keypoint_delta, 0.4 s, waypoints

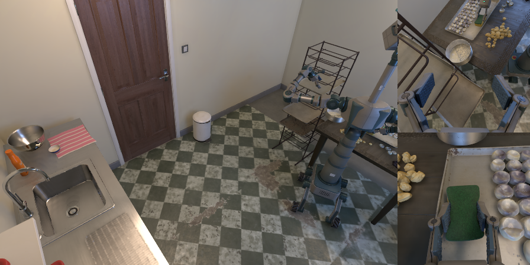R 1676 1491 1739, -53 58 62, 76 0 65, 45. L 1133 1095 1947, 75 66 -5, -31 30 -90, 96. Base. Camera 2256, 0 66 75, 100 0 0

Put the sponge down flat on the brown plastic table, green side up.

R471509535505501504499501497 L500500500500500500500500500 B500500500
